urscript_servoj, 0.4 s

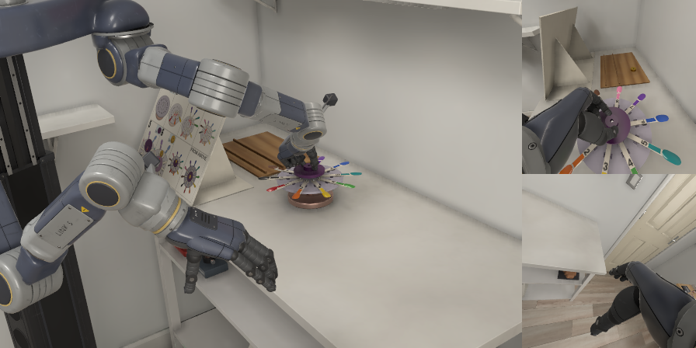R joints 2 42 -9 87 31 -92 -19, 568 -69 1009, 1 13 -99, 77 63 9, 96, tips 15 -12 123, 21 106 124, 4 106 125, -13 107 122, -28 104 102. L joints -6 84 118 86 39 47 -45, 301 557 901, 7 50 -86, 99 -15 0, 11, tips 15 -29 125, 15 -67 125, 7 -44 67, -10 -42 60, -22 -40 54. Torso joints 615. Base. Camera 1067 -600 1496, -57 71 -41, 80 60 -7
servoj([0.0360, 0.7413, -0.1642, 1.5196, 0.5454, -1.6069, -0.3357]) # right
rq_move(0) # right
set_thumb([0.015, -0.012, 0.123]) # right
set_index([0.021, 0.106, 0.124]) # right
set_middle([0.004, 0.106, 0.125]) # right
set_ring([-0.013, 0.107, 0.122]) # right
set_little([-0.028, 0.104, 0.102]) # right
servoj([-0.1094, 1.4744, 2.0677, 1.4967, 0.6721, 0.8129, -0.7909]) # left
rq_move(225) # left
set_thumb([0.015, -0.029, 0.125]) # left
set_index([0.015, -0.067, 0.125]) # left
set_middle([0.007, -0.044, 0.067]) # left
set_ring([-0.010, -0.042, 0.060]) # left
set_little([-0.022, -0.040, 0.054]) # left
set_torso([0.615])
set_base([0.000, 0.000, 0.0000])

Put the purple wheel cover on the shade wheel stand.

servoj([0.0351, 0.7420, -0.1647, 1.5184, 0.5446, -1.6063, -0.3350]) # right
servoj([-0.1044, 1.4525, 2.0770, 1.4795, 0.6784, 0.8080, -0.7770]) # left
rq_move(255) # left
set_thumb([0.015, -0.034, 0.124]) # left
set_index([0.015, -0.062, 0.124]) # left
set_middle([0.007, -0.044, 0.068]) # left
set_little([-0.021, -0.041, 0.054]) # left
set_base([0.000, 0.000, 0.0001])
